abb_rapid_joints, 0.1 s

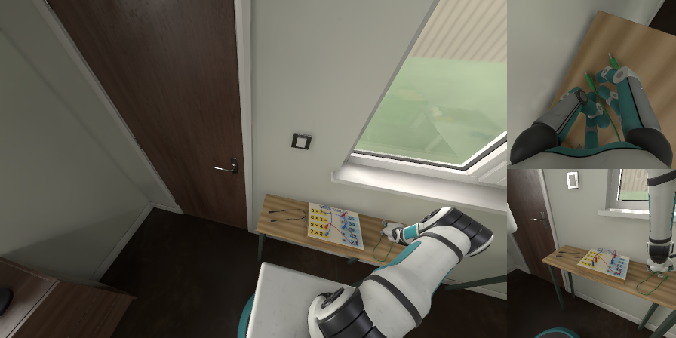R joints 44 76 79 -37 -16 -156, 609 -467 48, 57 -30 -77, -67 37 -64, 27, tips 0 28 100, 23 -8 146, 11 15 147, -11 14 146, -24 -7 146. Torso joints 871. Base. Camera 19 204 1017, 65 17 -74, 25 -97 0
MoveAbsJ [43.8,75.6,78.6,-37.3,-16.5,-155.6], vmax, fine, tool0;
g_MoveTo 26.7;
Set_thumb [0.0,27.8,99.7];
Set_index [22.8,-7.9,146.3];
Set_middle [11.2,14.5,146.5];
Set_ring [-10.8,14.4,146.4];
Set_little [-23.5,-7.4,146.5];
Set_torso [871.3];
Set_base [0.0,0.0,0.0];

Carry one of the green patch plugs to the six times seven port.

MoveAbsJ [42.4,77.1,76.5,-31.7,-15.1,-159.5], vmax, fine, tool0;
g_MoveTo 26.6;
Set_thumb [0.0,27.5,99.6];
Set_index [22.9,-8.0,146.3];
Set_middle [11.9,15.2,145.8];
Set_ring [-11.5,15.0,145.8];
Set_little [-23.5,-7.5,146.0];
